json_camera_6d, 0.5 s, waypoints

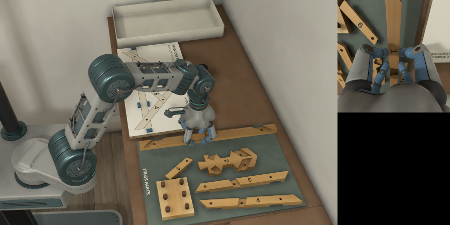R 96 83 1344, 2 68 73, 58 -60 55, 36, tips 0 -27 156, 27 0 156, 0 27 156, -27 0 156. Base. Camera 1115, -2 -68 -73
{"arm": {"position": [0.096, 0.083, 1.344], "rotation": [-0.811, -0.417, 0.410, 0.584, -0.599, 0.547], "gripper": 0.036, "thumb": [0.000, -0.027, 0.156], "index": [0.027, 0.000, 0.156], "middle": [0.000, 0.027, 0.156], "ring": [-0.027, 0.000, 0.156]}, "base": [0.000, 0.000, 0.000]}

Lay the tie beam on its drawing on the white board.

{"arm": {"position": [0.010, -0.029, 1.424], "rotation": [-0.352, -0.681, 0.642, 0.936, -0.268, 0.229], "gripper": 0.021, "thumb": [0.000, -0.010, 0.147], "index": [0.000, 0.000, 0.141], "middle": [0.000, 0.000, 0.141], "ring": [0.000, 0.000, 0.142]}, "base": [0.000, 0.000, 0.000]}
